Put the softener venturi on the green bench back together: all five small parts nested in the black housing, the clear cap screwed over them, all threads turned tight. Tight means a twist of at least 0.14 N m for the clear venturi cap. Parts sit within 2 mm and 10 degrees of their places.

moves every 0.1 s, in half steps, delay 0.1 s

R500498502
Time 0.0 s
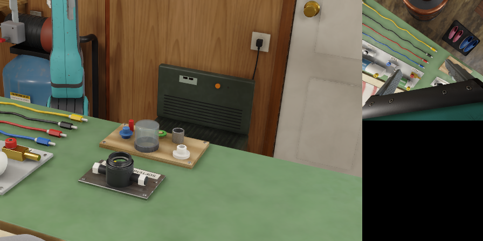C525 R428578545500600500591500542110

R515500500500494500500
R536504497500486500500
R568510491500468500500
R599516483500450500500
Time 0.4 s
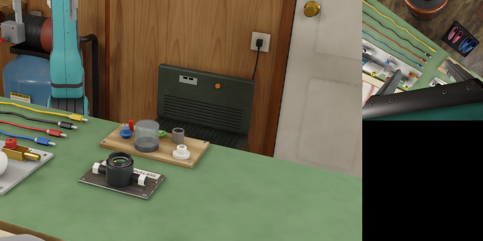C525 R432579544500600500588500548110

R623522479500430500500
R636524476500418500500
R641524477500412498500
R643524476500410498500
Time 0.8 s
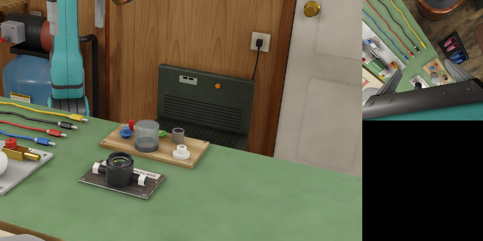C525 R450582541499600500565500576110

R637524478500414498500
R629522480500424498500
R607518483500442498500
R581512487500460498500
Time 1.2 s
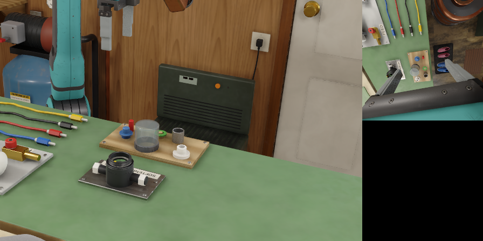C525 R472586536499600500523500597110

R550506493500478498500
hold
R508500500502496500500
hold
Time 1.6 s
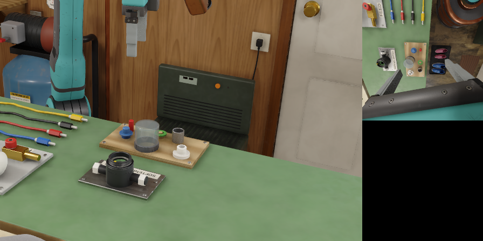C525 R481588535500600500509500600110

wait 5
R499496502
hold
R497496503
hold
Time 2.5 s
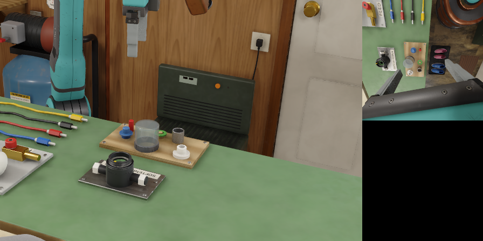C525 R481588535500600501509499600110

hold
hold
R499500502498500500460
R498510500498500500460
R496530499500500500460
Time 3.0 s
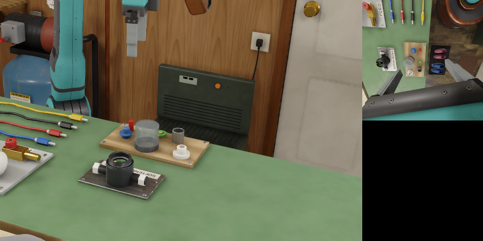C525 R481588535500600500509500600100

R493566496500500500460
R490602492500500500460
R490628492500500500474
R490640492
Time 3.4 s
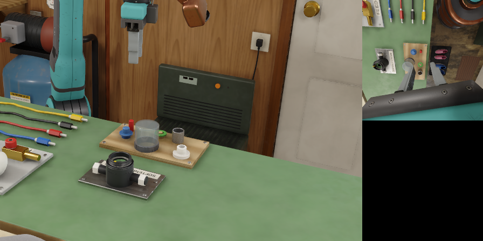C525 R480599534500600500509500600024

R493632496
R495616497
R496588501
R498562500
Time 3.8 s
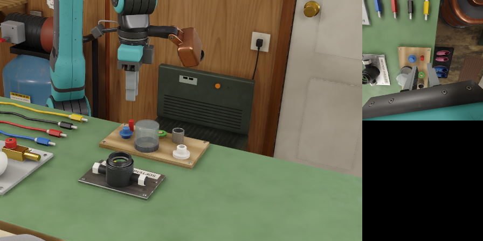C525 R479619533500600501509500600024

R499536502
R500518502
R500506502
hold
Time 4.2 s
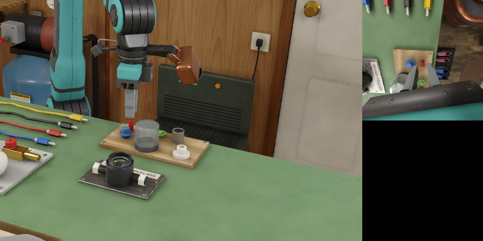C525 R479628533500600500509500600024

hold
hold
R500512502
R500524500
R500530500
